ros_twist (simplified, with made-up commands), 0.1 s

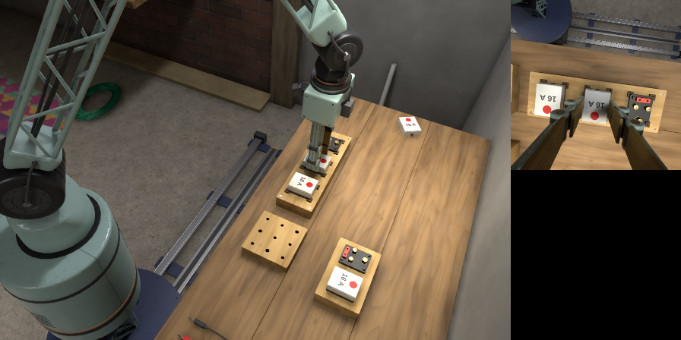R 509 -473 77, 0 0 -100, 100 1 0, 49. Base. Camera -238 -691 886, 58 32 -75, 48 -88 0

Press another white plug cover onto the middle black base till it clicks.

twist: {linear: {x: 0.000, y: 0.001, z: -0.030}, angular: {x: 0.00, y: 0.00, z: 0.00}}
gripper: {position: 0.039}
cmd_vel: {linear: {x: 0.000, y: 0.000}, angular: {z: 0.00}}
